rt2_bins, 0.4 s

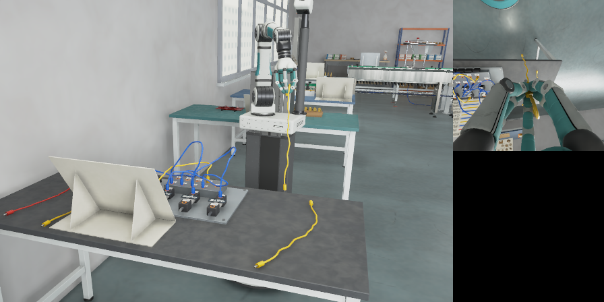R 409 244 1262, 19 20 -96, 64 72 27, 9, tips 0 -10 145, 10 -4 147, 8 11 146, -9 11 146, -12 -4 146. Base. Camera 2151 763 1499, -86 -41 -29, -43 90 1

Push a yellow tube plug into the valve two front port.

0 130 130 127 128 128 128 220 128 128 128 128 128 128 128 128 128 128 128 128 128 128 128 128 129 128
